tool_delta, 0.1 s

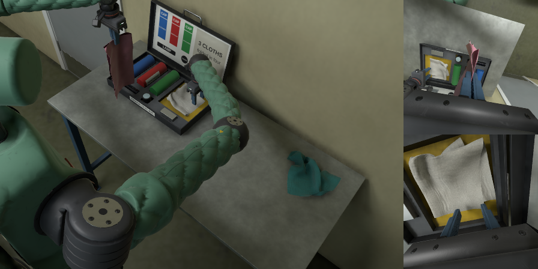R 27 1269 1184, 0 100 0, 64 0 77, 46. L -304 959 1195, 0 100 0, -77 1 64, 2. Base. Camera 1317, 3 79 61, 100 -3 0

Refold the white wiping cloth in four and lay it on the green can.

R498500504500500500500 L500500500500500500501 B500500500
